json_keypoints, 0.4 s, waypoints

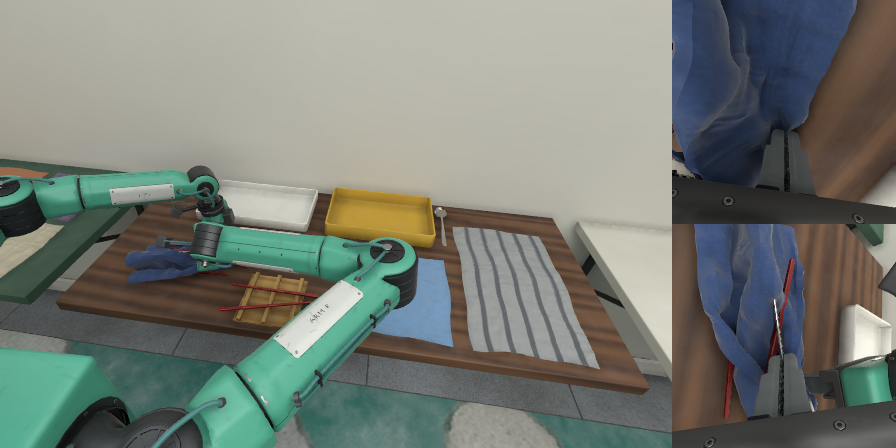R 600 -53 70, 58 44 -68, 67 21 71, 2. L 686 -77 15, 0 -14 -99, 99 15 -2, 2. Base. Camera -41 -431 698, 78 4 -62, 8 -100 4
{"right": {"points": [530.6, -105.5, 151.9, 593.1, -55.0, 62.1, 607.7, -50.3, 77.5]}, "left": {"points": [686.5, -59.7, 133.7, 696.9, -75.2, 14.7, 675.5, -78.4, 15.2]}, "base": [0.0, 0.0, 0.000]}

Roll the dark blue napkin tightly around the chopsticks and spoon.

{"right": {"points": [527.9, -105.8, 154.8, 591.2, -55.1, 65.8, 604.6, -50.8, 80.0]}, "left": {"points": [686.4, -59.5, 132.7, 696.3, -75.4, 13.8, 676.5, -78.4, 14.2]}}
